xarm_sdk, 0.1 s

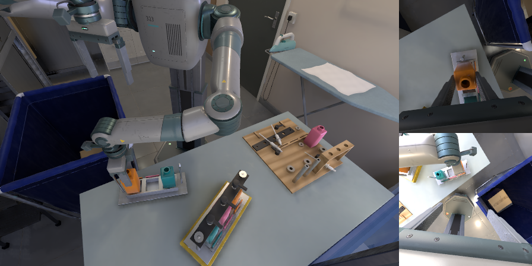R 439 -57 471, 0 0 -100, 0 -100 0, 128. L 611 14 140, 2 -3 -100, -89 -46 0, 54. Base. Camera 865 381 789, -64 -20 -74, -30 95 1
right.set_servo_cartesian([438.9, -57.1, 470.8, 180.0, 0.1, 0.0])
right.set_gripper_position(850)
left.set_servo_cartesian([611.2, 14.2, 140.2, 179.9, -2.1, -62.3])
left.set_gripper_position(355)
base.move(0.0, 0.0, 0.0)

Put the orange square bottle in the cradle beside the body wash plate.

right.set_servo_cartesian([438.9, -56.9, 470.8, 179.9, 0.1, 0.0])
left.set_servo_cartesian([610.6, 16.1, 139.2, 180.3, -1.9, -62.3])
left.set_gripper_position(316)
